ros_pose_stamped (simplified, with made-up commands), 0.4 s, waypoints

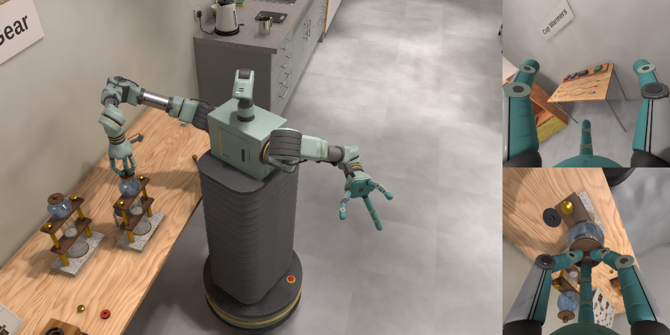R 430 -276 368, 0 0 -100, 65 76 0, 12, tips 0 -14 146, 13 7 146, -12 7 146. L 202 626 545, 69 72 -7, 72 -69 0, 142, tips 0 82 147, 71 -41 147, -71 -41 147. Base. Camera 1092 924 1500, -57 -48 -66, -64 77 -1
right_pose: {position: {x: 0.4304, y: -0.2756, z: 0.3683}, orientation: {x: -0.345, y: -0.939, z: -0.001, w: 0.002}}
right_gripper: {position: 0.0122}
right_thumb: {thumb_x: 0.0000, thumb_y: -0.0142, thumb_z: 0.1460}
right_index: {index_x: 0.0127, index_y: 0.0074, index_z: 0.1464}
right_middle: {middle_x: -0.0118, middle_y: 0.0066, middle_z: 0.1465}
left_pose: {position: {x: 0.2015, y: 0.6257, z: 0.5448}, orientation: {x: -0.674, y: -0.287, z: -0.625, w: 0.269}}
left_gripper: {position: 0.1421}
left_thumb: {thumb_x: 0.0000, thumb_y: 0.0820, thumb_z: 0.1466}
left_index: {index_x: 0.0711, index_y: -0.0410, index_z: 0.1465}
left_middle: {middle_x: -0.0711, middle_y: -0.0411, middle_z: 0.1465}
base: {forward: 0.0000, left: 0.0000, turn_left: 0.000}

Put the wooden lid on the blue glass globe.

right_pose: {position: {x: 0.4306, y: -0.2771, z: 0.3672}, orientation: {x: -0.345, y: -0.938, z: -0.002, w: 0.003}}
right_gripper: {position: 0.0000}
right_thumb: {thumb_x: 0.0000, thumb_y: -0.0070, thumb_z: 0.1426}
right_index: {index_x: 0.0013, index_y: 0.0008, index_z: 0.1401}
right_middle: {middle_x: 0.0000, middle_y: 0.0013, middle_z: 0.1405}
left_pose: {position: {x: 0.2018, y: 0.6255, z: 0.5447}, orientation: {x: -0.674, y: -0.288, z: -0.626, w: 0.269}}
base: {forward: -0.0003, left: -0.0004, turn_left: 0.000}
